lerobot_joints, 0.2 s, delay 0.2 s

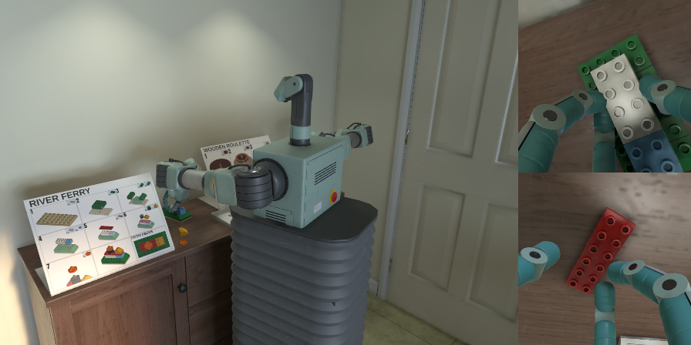R joints 87 95 -101 89 -117 91 96, 298 -644 47, -1 0 -100, 63 78 -1, 32, tips 0 -49 146, 10 5 147, -10 6 147. L joints 83 -2 -103 62 -145 77 -35, 671 -56 44, 55 1 -84, 0 -100 -1, 17, tips 0 39 146, 6 -2 147, -3 -2 146. Torso joints 334. Base. Camera -526 1017 728, 53 -79 -32, -83 -56 1
{"right_j1.pos": 86.7, "right_j2.pos": 95.2, "right_j3.pos": -100.9, "right_j4.pos": 89.2, "right_j5.pos": -116.7, "right_j6.pos": 91.1, "right_j7.pos": 95.9, "right_grip.pos": 22, "right_thumb_x.pos": 0.0, "right_thumb_y.pos": -48.7, "right_thumb_z.pos": 146.0, "right_index_x.pos": 9.9, "right_index_y.pos": 5.5, "right_index_z.pos": 146.9, "right_middle_x.pos": -10.2, "right_middle_y.pos": 6.2, "right_middle_z.pos": 146.9, "left_j1.pos": 83.4, "left_j2.pos": -2.0, "left_j3.pos": -102.7, "left_j4.pos": 62.1, "left_j5.pos": -144.8, "left_j6.pos": 76.7, "left_j7.pos": -35.4, "left_grip.pos": 12, "left_thumb_x.pos": 0.0, "left_thumb_y.pos": 38.8, "left_thumb_z.pos": 145.6, "left_index_x.pos": 5.8, "left_index_y.pos": -2.1, "left_index_z.pos": 147.2, "left_middle_x.pos": -3.2, "left_middle_y.pos": -2.1, "left_middle_z.pos": 146.3, "t1.pos": 333.7, "forward.pos": 0.0, "left.pos": 0.0, "turn_left.pos": 0.0}

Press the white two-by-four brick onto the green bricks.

{"right_j1.pos": 86.8, "right_j2.pos": 95.6, "right_j3.pos": -100.8, "right_j4.pos": 89.7, "right_j5.pos": -116.9, "right_j6.pos": 91.3, "right_j7.pos": 96.0, "right_grip.pos": 23, "right_thumb_x.pos": 0.0, "right_thumb_y.pos": -48.4, "right_thumb_z.pos": 146.1, "right_index_x.pos": 9.9, "right_index_y.pos": 5.6, "right_index_z.pos": 146.9, "right_middle_x.pos": -10.4, "right_middle_y.pos": 6.3, "right_middle_z.pos": 146.7, "left_j1.pos": 83.9, "left_j2.pos": -2.4, "left_j3.pos": -103.3, "left_j4.pos": 61.9, "left_j5.pos": -144.2, "left_j6.pos": 77.6, "left_j7.pos": -36.3, "left_grip.pos": 26, "left_thumb_x.pos": 0.0, "left_thumb_y.pos": 9.1, "left_thumb_z.pos": 134.3, "left_index_x.pos": -30.2, "left_index_y.pos": 17.6, "left_index_z.pos": 112.5, "left_middle_x.pos": 31.0, "left_middle_y.pos": 18.0, "left_middle_z.pos": 112.0, "t1.pos": 333.6, "forward.pos": 0.2, "left.pos": 0.0, "turn_left.pos": 0.0}
